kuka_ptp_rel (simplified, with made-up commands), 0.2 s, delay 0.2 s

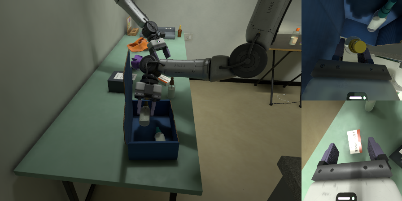R joints -1 68 -108 111 -86 -22 -95, -61 -267 946, 8 64 -77, 99 -13 0, 80. L joints 17 5 -76 81 -25 -94 -62, 363 3 929, 60 38 -71, -64 75 -14, 37. Torso joints 632. Base. Camera 766 390 1355, -62 -55 -56, -67 74 1

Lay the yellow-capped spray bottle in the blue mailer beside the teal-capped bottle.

L: PTP_REL {A1 0.49, A2 -0.44, A3 -0.23, A4 -2.05, A5 0.01, A6 0.22, A7 -0.82}
L: GRIP(35.3)
